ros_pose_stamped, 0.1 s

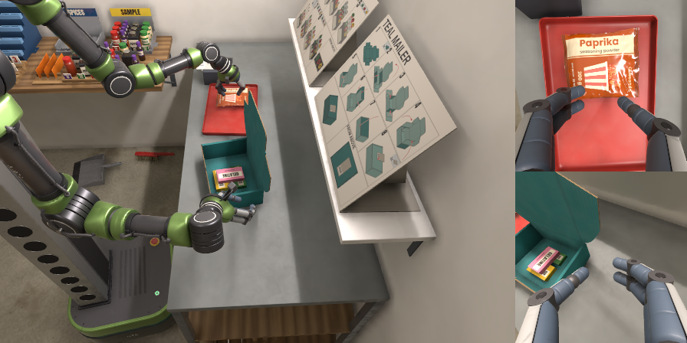R 540 -236 995, 66 39 -64, 51 -86 0, 34, tips 0 -26 146, 12 25 146, -12 25 147. L 621 414 903, 9 24 -97, 93 -36 0, 46, tips 0 32 145, 12 -31 147, -12 -31 147. Base. Camera 437 -776 1806, 16 62 -77, 97 -23 2
right_pose: {position: {x: 0.5401, y: -0.2362, z: 0.9950}, orientation: {x: -0.874, y: -0.238, z: -0.408, w: 0.110}}
right_gripper: {position: 0.0337}
right_thumb: {thumb_x: 0.0000, thumb_y: -0.0261, thumb_z: 0.1458}
right_index: {index_x: 0.0115, index_y: 0.0248, index_z: 0.1464}
right_middle: {middle_x: -0.0115, middle_y: 0.0247, middle_z: 0.1468}
left_pose: {position: {x: 0.6210, y: 0.4138, z: 0.9034}, orientation: {x: -0.817, y: -0.562, z: -0.105, w: 0.075}}
left_gripper: {position: 0.0465}
left_thumb: {thumb_x: 0.0000, thumb_y: 0.0324, thumb_z: 0.1453}
left_index: {index_x: 0.0115, index_y: -0.0310, index_z: 0.1469}
left_middle: {middle_x: -0.0115, middle_y: -0.0314, middle_z: 0.1465}
base: {forward: 0.0000, left: 0.0000, turn_left: 0.000}

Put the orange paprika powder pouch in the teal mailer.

right_pose: {position: {x: 0.5402, y: -0.2359, z: 0.9949}, orientation: {x: -0.874, y: -0.238, z: -0.408, w: 0.111}}
right_gripper: {position: 0.0340}
right_thumb: {thumb_x: 0.0000, thumb_y: -0.0267, thumb_z: 0.1458}
right_index: {index_x: 0.0115, index_y: 0.0242, index_z: 0.1459}
right_middle: {middle_x: -0.0115, middle_y: 0.0242, middle_z: 0.1460}
left_pose: {position: {x: 0.6357, y: 0.4602, z: 0.8864}, orientation: {x: -0.780, y: -0.611, z: -0.108, w: 0.084}}
left_gripper: {position: 0.0464}
left_thumb: {thumb_x: 0.0000, thumb_y: 0.0316, thumb_z: 0.1455}
left_index: {index_x: 0.0115, index_y: -0.0309, index_z: 0.1470}
left_middle: {middle_x: -0.0115, middle_y: -0.0313, middle_z: 0.1466}
base: {forward: -0.0001, left: 0.0002, turn_left: 0.000}
